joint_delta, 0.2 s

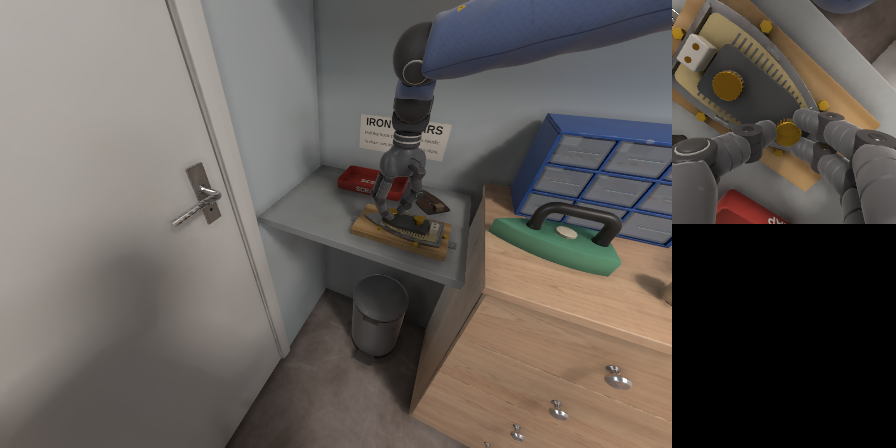R joints 127 16 -114 105 -68 30 60, 703 24 927, 0 0 -100, -46 89 0, 12, tips 0 -18 176, 15 18 177, -15 17 177. Torso joints 473. Base. Camera 139 21 1302, 75 23 -62, 28 -96 0

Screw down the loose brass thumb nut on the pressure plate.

R484507525499474491734488t500518492i500486495m500484494 T499 B500500500
